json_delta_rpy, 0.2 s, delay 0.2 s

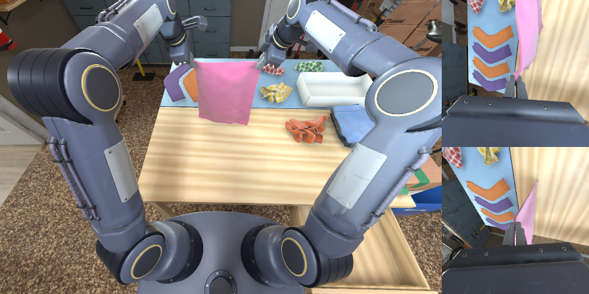R 632 -117 1161, 39 30 -87, -92 6 -39, 3. L 631 124 1161, 40 -20 -89, -92 -4 -40, 3. Base. Camera 43 2 1528, 54 2 -84, 3 -100 0

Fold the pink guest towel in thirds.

{"right": {"position": {"x": -14.2, "y": 0.3, "z": -22.3}, "rotation": {"roll": 0.0, "pitch": -0.5, "yaw": 0.3}, "grip": 0.00}, "left": {"position": {"x": -13.6, "y": -0.2, "z": -22.4}, "rotation": {"roll": -0.3, "pitch": 0.0, "yaw": 0.3}, "grip": 0.00}}
